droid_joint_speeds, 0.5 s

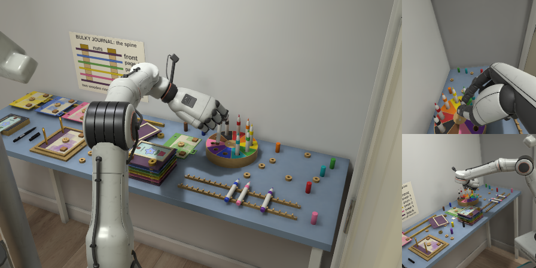R joints -46 19 86 -86 95 126, 652 292 156, 67 6 -74, 15 -99 5, 0, tips 30 53 178, 31 80 176, 8 57 90, -14 54 84, -31 53 78. Torso joints 287. Base. Camera -168 -559 811, 56 65 -52, 75 -66 0

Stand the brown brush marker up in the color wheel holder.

[-0.11, 0.24, -0.06, -0.34, -0.08, 0.79, 1.00, 0.000, 0.000, 0.000, 0.000, 0.000, 0.000, 0.000, 0.000, 0.000, 0.000, 0.000, 0.000, 0.000, 0.000, 0.000, 0.000, 0.000, 0.000, 0.000]
